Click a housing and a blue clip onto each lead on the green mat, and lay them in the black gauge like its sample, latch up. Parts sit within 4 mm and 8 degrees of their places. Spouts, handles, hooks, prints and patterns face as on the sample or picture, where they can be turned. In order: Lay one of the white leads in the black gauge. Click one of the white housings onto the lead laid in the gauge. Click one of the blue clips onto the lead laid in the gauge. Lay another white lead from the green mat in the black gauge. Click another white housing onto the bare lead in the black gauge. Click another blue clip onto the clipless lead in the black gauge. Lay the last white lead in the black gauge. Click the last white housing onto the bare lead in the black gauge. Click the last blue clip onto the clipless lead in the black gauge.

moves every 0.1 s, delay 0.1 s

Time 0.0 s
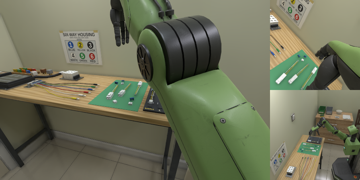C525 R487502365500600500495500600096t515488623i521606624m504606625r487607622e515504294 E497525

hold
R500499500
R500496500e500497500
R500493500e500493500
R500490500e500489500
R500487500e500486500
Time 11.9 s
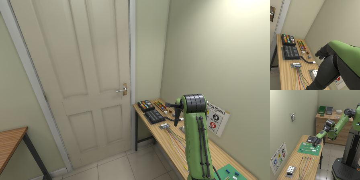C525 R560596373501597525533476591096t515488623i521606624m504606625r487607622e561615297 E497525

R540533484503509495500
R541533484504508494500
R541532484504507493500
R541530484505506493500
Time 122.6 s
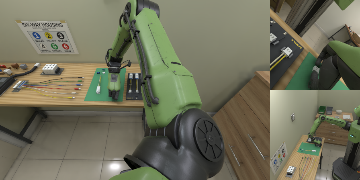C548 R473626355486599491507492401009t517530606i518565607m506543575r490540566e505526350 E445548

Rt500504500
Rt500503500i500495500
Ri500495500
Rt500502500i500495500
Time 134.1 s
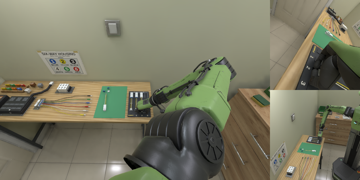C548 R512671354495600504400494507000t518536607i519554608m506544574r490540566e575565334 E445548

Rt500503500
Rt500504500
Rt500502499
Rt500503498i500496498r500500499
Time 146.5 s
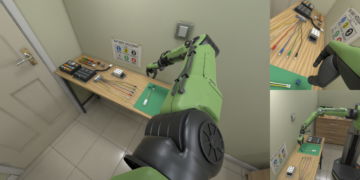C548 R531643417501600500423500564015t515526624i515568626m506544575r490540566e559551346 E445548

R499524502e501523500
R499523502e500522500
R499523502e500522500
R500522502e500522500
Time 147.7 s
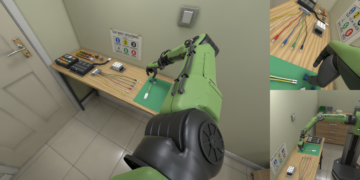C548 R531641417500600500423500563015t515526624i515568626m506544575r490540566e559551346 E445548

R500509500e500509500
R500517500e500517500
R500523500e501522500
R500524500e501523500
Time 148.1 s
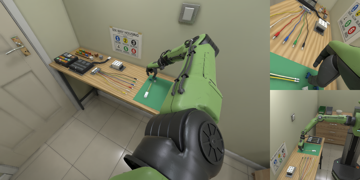C548 R531642417500600500423500563015t515526624i515568626m506544575r490540566e559551346 E445548

R500520500e500520500
R499512500e500513500
hold
hold
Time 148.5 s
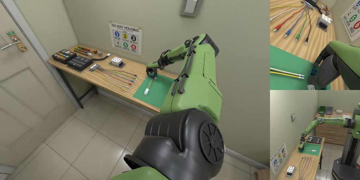C548 R531641417500600500423500563015t515526624i515568626m506544575r490540566e559551346 E445548

hold
hold
Rt500505500i500496500
Rt500507500i500494500
R500500500i500494500
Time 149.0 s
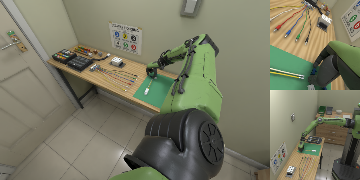C548 R531641417500600500423500563012t515528625i515566626m506544575r490540566e559551346 E445548

Rt500505500i500494500
Rt500505500i500494500
Rt500502500i500496500
Rt501504498i501494498m500500499
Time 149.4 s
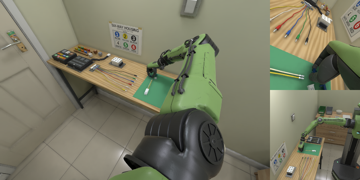C548 R531641417500600500423500563004t515533625i515561627m506544575r490540566e559551346 E445548

Rt501508497i502490496m500500497r500500497
Rt501512496i502488496
Ri502490496m500500497r500500497
Rt501513496i501489496m500500497r500500497
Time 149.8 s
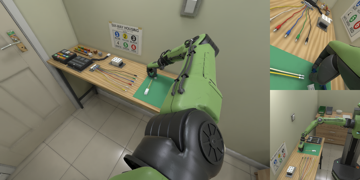C548 R531641417500600500423500563003t515533624i516559625m506544572r490540563e559551346 E445548

Rm500500497r500500497
Rm500500497r500500497
hold
R500497500t502511497m500500497r500501497e500497500
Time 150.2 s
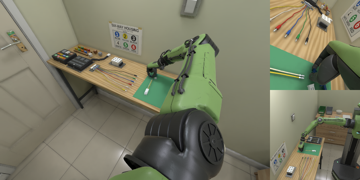C548 R531641417500600500423500563003t515534624i516559625m507544568r490540560e559551346 E445548

R500490500e501491500
R500483500t502512497m500500497r500501498e500483500
R500477499e500479500
R500472499t501512496m500500497r500501499e499477500
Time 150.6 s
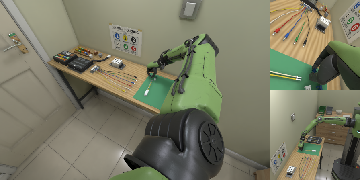C548 R531641417500600499423500563003t515533624i516559625m507544565r490542557e559551346 E445548

R500473499e499477500
R500475499e500477500
R500477498e500478500
R500477498e500478500
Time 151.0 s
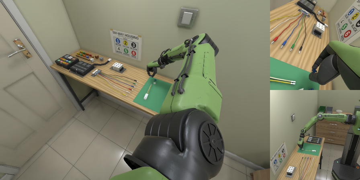C548 R531640418500600499422500563003t515534624i516559625m507544563r490542556e559551346 E445548

R500476498e500478500
R500475498e500478500
R500476498e500478500
R499478498e501478500
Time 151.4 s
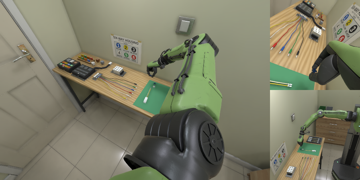C548 R531640417499600499422500563003t515534624i516559625m507544563r490542556e559551346 E445548

R500482498e502479499
R500489499e501487499
hold
hold
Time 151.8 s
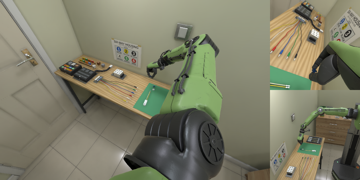C548 R531641417500600500423500563003t515534624i516559625m507544563r490542556e559551346 E445548

hold
hold
hold
R501505492500497500500
R502512483499493501500
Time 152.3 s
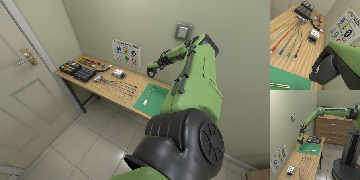C548 R531641417500600500422500563003t515534624i516559625m507544563r490542556e559551346 E445548

R503519472498489502500
R504523465497486502500
R505526458497484502500
R505527455498483502500
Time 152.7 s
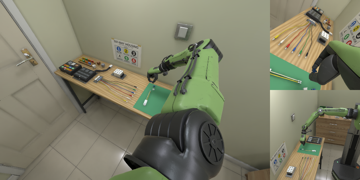C548 R532649406498600497414500551003t515534624i516559625m507544563r490542556e564555343 E445548

R505526453498482503500
R506524452498483503500
R507522456498485503500
R506517462499487503500
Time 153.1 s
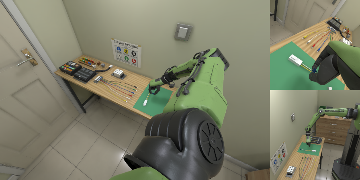C548 R535662384495600493403497525003t515534624i516559625m507544563r490542556e571562338 E445548

R504512470499489502500
R503508478499492502500
R502504488499496501500
hold
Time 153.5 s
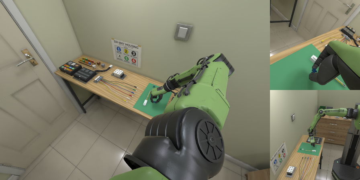C548 R537667373493599491401494511003t515534624i516559625m507544563r490542556e574563335 E445548

R499500499
hold
R500499500
hold
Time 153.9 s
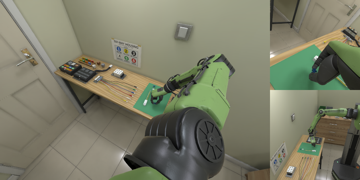C548 R537667372493599491401494511003t515534624i516559625m507544563r490542556e574563335 E445548

B500500499
B500500491
B500500475
R501500499 B500500457
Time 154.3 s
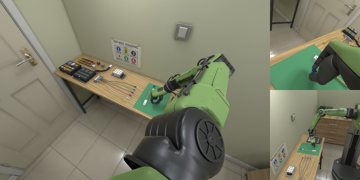C548 R537667372493599491401494511003t515534624i516559625m507544563r490542556e576563335 E445548

B500500443
R502500499 B500500434
R501500500 B500500431
B500500435
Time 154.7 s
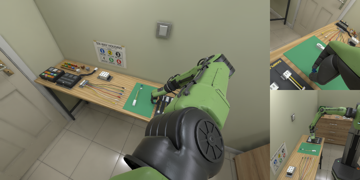C548 R537667372493599491401494511003t515534624i516559625m507544563r490542556e577563334 E445548

B500500444
Rt502512497i502490497m500501500r499501499 B500500457
B500500473
R498499500
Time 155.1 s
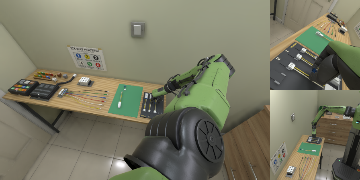C548 R537667372493599491401494511003t515534624i516559625m507545563r490543556e574563335 E445548

R497499500
hold
hold
hold
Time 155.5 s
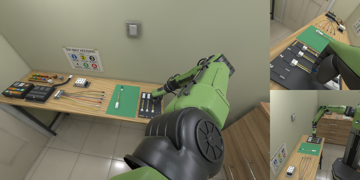C548 R537667372493599491401494511003t516534624i516560626m507545563r489543555e574563335 E445548

R497498501500499500500
R493496502500498500500
hold
R498499500
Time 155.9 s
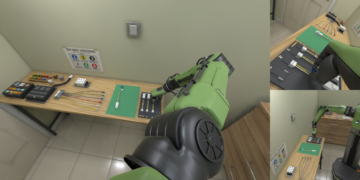C548 R535666373493599491401494509003t516534624i516560626m507545563r489543555e573562336 E445548

hold
hold
hold
hold
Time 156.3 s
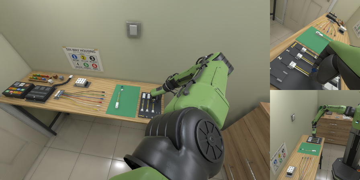C548 R535666373493599491401494509003t516534624i516560626m507545563r489543555e573562336 E445548

R500504500e500505500
R500511500e500511500
R500516500e500516500
R500513501e500513500
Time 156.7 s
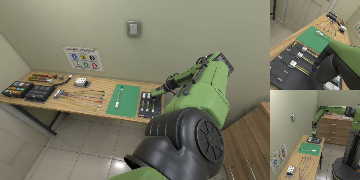C548 R535666373493599491401494509003t516534624i516560626m507545563r489543555e573563336 E445548

R500506500
hold
R499499499
hold
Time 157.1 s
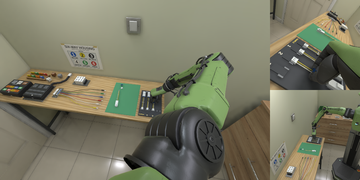C548 R535666373493599491401494509003t516534624i516560626m507545563r489543555e573562336 E445548

hold
R501500505502501499500
R501500510503502499500
R502500513505502499500
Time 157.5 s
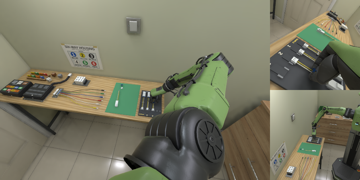C548 R535666374494600492401495510003t516534624i516560626m507545563r489543555e573562336 E445548

R502501514505503498500
R502501513505503498500
R501501510505503499500
R501502507504502500500
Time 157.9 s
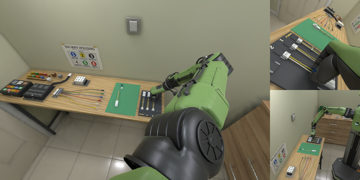C548 R536666380496600500401496514003t516534624i516560626m507545563r489543555e573563336 E445548

R501502504503502500500
R501501503
R500501503501501499500
R500501504502501499500
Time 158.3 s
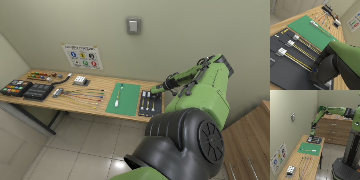C548 R536666382496600503401496516003t516534624i516560626m507545563r489543555e573564336 E445548

R500500505
hold
hold
R500500500
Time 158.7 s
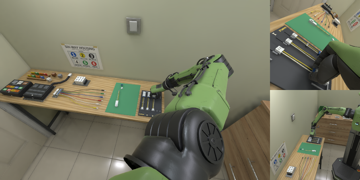C548 R536666384497600505402496517003t517534624i516560626m507545563r489543555e573564336 E445548

hold
Rt500508497i501491497
Rt500503499i500497499
Rt500499500i500501500
Rt500498500i500502500
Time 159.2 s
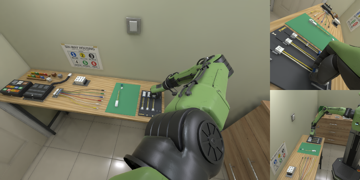C548 R536666384497600505402496517004t516534624i516561626m507545563r489543555e573564336 E445548

Rt500496500i500503500
hold
hold
hold
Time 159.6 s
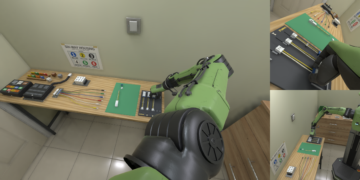C548 R536666384497600505402496517009t516531624i516564626m507545563r489543555e573564336 E445548

Rt501498501
hold
Rt501498500
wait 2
R499498497498499501500
R498497494496498502500
R498497494497498501500t499500500m500499503r500499503
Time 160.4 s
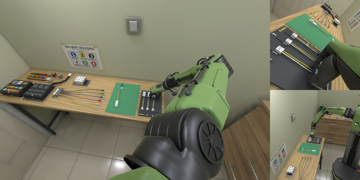C548 R536666383496600503401496516011t517529624i516564626m507545563r489543555e573563336 E445548

R499499496498498500500t499501500m500498507r501497506
R499499498499499500500t498501500r501497507
Rm500500503r500499506
Rm499500502r500500504
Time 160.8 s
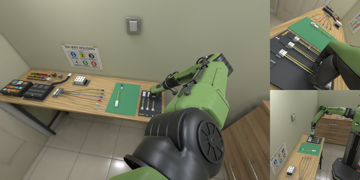C548 R536665381495600501401495514009t516529624i516564626m507543569r490540562e573563336 E445548

Ri499499499m499500502r500500503
Rt500503500i500494499m500500505
Rt500504500m500500504
Rt500504500i500496500
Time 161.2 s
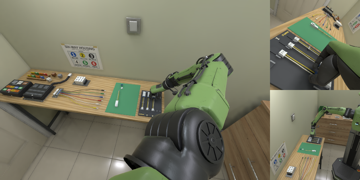C548 R536665381495600501401495514006t515531624i516561625m506543573r490540566e573563336 E445548

Rt500504500i500497500
Rt500504500i500497500
Rt500504500i501496500
Rt500504500i501496500
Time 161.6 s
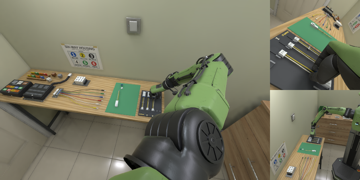C548 R535665381495600501401495514000t515536624i516557625m506543574r490540566e573563336 E445548

Rt500504500i501496500
Rt500504500i500496500
Rt500501500
Rt500507498i501493498m500500499
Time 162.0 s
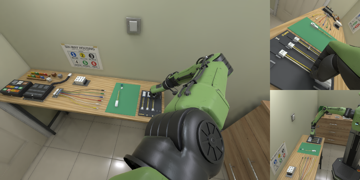C548 R536665381495600501401495514000t515539625i517553626m506543574r490540566e573563336 E445548

Rt501511497i502490497m500500497r500500497
Rt501511496i502490496
Rt501512496i502489496m500500497r500500497
Rt501513495i502487495m500500497r500500497
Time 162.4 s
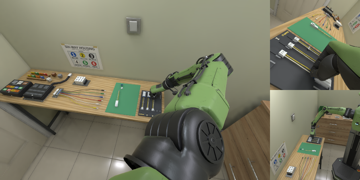C548 R535665381495600501401495514000t515541624i517551625m506543571r490540563e573563336 E445548

Rt501514495m500500497
Rt501515495i501485494m500500497r500500497
Rt501516494i501484493m500500497r500501498
R500501501501501500500t502517494i503483493m500501498
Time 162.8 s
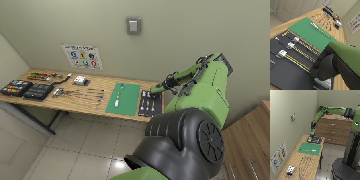C548 R535665381495600501401495514000t515542624i517551625m506543568r490540560e573563336 E445548

R501502504502501500500t502519493i502482492r500501500
R501502504502501499500t502519492i500482491
R501502505502501499500t502520492i501481491m500500501
R501503506502501499500t502522491i502479490
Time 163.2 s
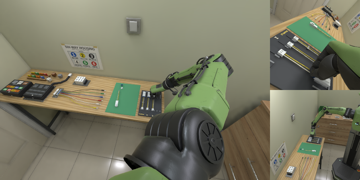C547 R536665383496600503401495515000t515542625i517550625m506544566r490541559e573563337 E445548

R501503506502501499500t502523490i504478490
Rt501524489i504477489
R501503505501501500500m500500499
Rt501523490
